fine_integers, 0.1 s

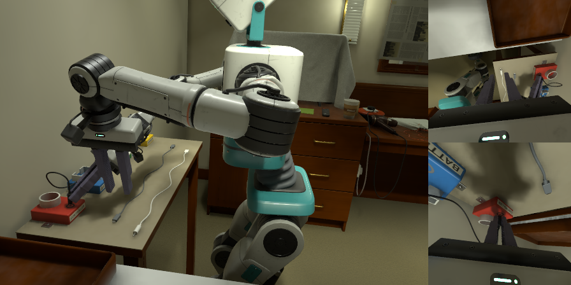R 525 261 60, 53 51 -68, -69 72 0, 11. L 329 414 188, 0 -30 -95, 100 -2 0, 29. Base. Camera 62 1032 527, 10 -94 -34, -99 -12 5
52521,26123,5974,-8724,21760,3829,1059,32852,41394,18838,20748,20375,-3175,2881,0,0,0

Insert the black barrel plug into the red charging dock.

52468,26056,5231,-8749,21848,3792,0,32878,41406,18810,20748,20377,-3182,2881,-1,1,-3
